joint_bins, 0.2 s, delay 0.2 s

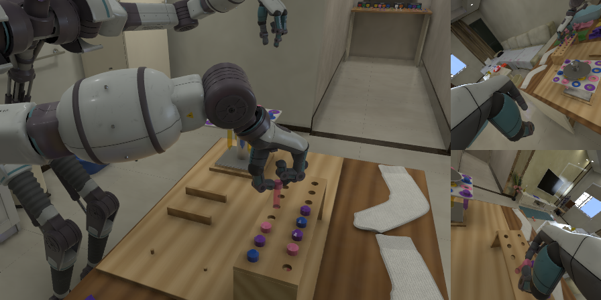R joints 103 36 -66 72 85 -63 -19, 925 -161 176, 2 2 -100, 65 76 3, 5, tips 24 38 133, 27 74 135, 9 54 83. L joints 84 78 -32 105 90 -77 -2, 672 483 346, 1 0 -100, -91 42 -1, 17, tips 22 -32 153, 23 -85 155, 9 -54 93. Torso joints 411. Base. Camera 1095 -751 571, -39 80 -45, 90 44 -1

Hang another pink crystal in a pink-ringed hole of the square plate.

129 130 129 151 122 125 150 0 128 128 128 128 128 128 128 129 127 128 129 128 128 128 128 128 36 128 128 128 128 128 128 128 128 128 128 128 128 128
